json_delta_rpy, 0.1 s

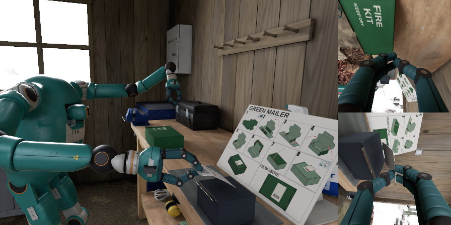R 691 -501 143, 99 8 -12, 11 5 99, 0, tips 0 -6 145, 12 6 146, -12 6 146. L 619 235 229, 15 -42 -89, 94 34 0, 0, tips 0 4 144, 12 -4 146, -12 -3 146. Base. Camera 648 -1035 375, -5 99 -16, 100 5 1

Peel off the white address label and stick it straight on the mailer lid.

{}
